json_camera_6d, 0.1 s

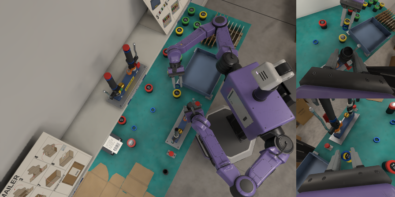R 185 -83 1514, 16 89 42, -99 15 4, 32. L 239 51 1396, -11 -39 91, 96 -29 0, 43. Base. Camera 1556, -10 -34 -94
{"right": {"position": [0.185, -0.083, 1.514], "rotation": [0.029, 0.422, -0.906, -0.987, 0.154, 0.040], "gripper": 0.032}, "left": {"position": [0.239, 0.051, 1.396], "rotation": [-0.264, -0.874, -0.408, 0.958, -0.288, -0.003], "gripper": 0.043}, "base": [0.000, 0.000, 0.000]}

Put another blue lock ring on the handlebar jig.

{"right": {"position": [0.211, -0.075, 1.455], "rotation": [0.113, 0.396, -0.911, -0.961, 0.278, 0.001], "gripper": 0.022}, "left": {"position": [0.241, 0.057, 1.381], "rotation": [-0.267, -0.873, -0.408, 0.956, -0.292, -0.001], "gripper": 0.049}, "base": [0.000, 0.000, 0.000]}
